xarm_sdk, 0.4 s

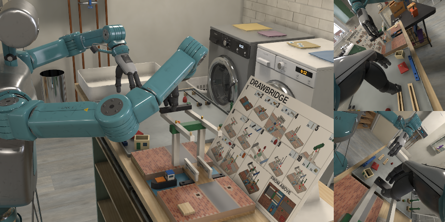R 570 -231 187, 0 2 -100, -2 100 2, 28, tips 15 25 124, 21 68 125, 4 68 125. L 501 28 146, -8 -5 -100, -37 93 -1, 69, tips 15 -5 124, 21 -89 126, 4 -89 125. Base. Camera 117 -1331 673, 34 85 -39, 93 -37 1
right.set_servo_cartesian([569.8, -231.4, 186.7, 179.0, 0.2, -178.8])
right.set_gripper_position(246)
right.move_thumb(14.9, 25.4, 124.4)
right.move_index(20.9, 67.9, 125.1)
right.move_middle(4.3, 68.4, 125.3)
left.set_servo_cartesian([500.9, 27.5, 145.6, -179.2, -5.5, -158.1])
left.set_gripper_position(612)
left.move_thumb(15.0, -4.6, 124.1)
left.move_index(21.2, -88.8, 125.6)
left.move_middle(4.1, -88.7, 125.3)
base.move(0.0, 0.0, 0.0)

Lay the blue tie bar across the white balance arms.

right.set_servo_cartesian([561.0, -238.4, 228.7, 177.9, -2.9, -185.3])
right.set_gripper_position(282)
right.move_thumb(15.4, 23.8, 124.4)
right.move_index(20.9, 69.8, 125.1)
right.move_middle(4.4, 69.9, 125.3)
left.set_servo_cartesian([500.0, -46.1, 88.3, -179.8, -0.8, -164.9])
left.set_gripper_position(611)
left.move_thumb(15.0, -4.7, 124.1)
left.move_index(21.1, -88.7, 125.4)
left.move_middle(4.2, -88.3, 125.3)
